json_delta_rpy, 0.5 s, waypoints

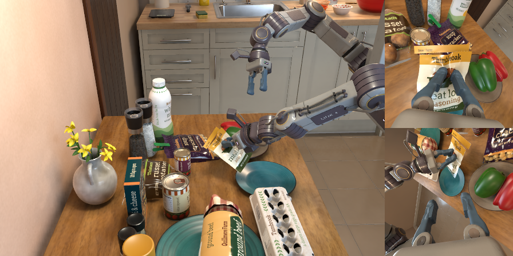R 458 -44 247, 12 66 -74, 53 -67 -52, 45. L 558 83 125, 56 -58 -60, -69 -72 5, 8. Base. Camera 663 1025 725, 0 -87 -50, -100 1 -2

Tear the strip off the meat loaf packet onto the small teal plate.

{"right": {"position": {"x": 16.7, "y": 19.1, "z": -4.9}, "rotation": {"roll": 0.0, "pitch": -0.1, "yaw": -0.1}}, "left": {"position": {"x": -66.2, "y": -13.0, "z": 21.6}, "rotation": {"roll": -13.2, "pitch": -16.2, "yaw": -11.9}}, "base": {"forward": -0.3, "left": -0.2, "turn_left": 0.0}}
